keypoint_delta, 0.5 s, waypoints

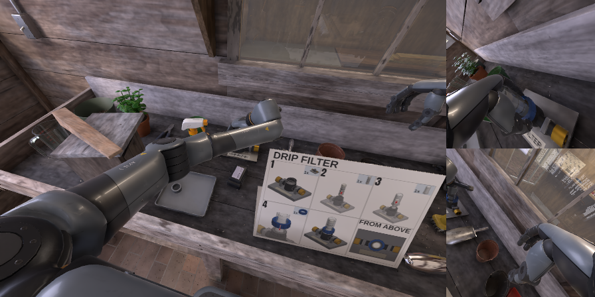R 501 306 405, 0 100 1, -10 -1 100, 55, tips 17 11 124, 27 83 125, 6 83 125, -16 83 121. L 80 542 573, 1 100 0, 73 -1 -68, 48, tips 17 -15 123, 26 -79 125, 6 -80 125, -15 -73 121. Base. Head 16 47. Camera 630, 0 73 68, 100 0 0

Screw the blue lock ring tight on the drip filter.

R498500500501500496500500505t500500500i500500500m500500500r500500500 L498500499437500493563500503t501487498i499509499m500509498r500501500 B500500500
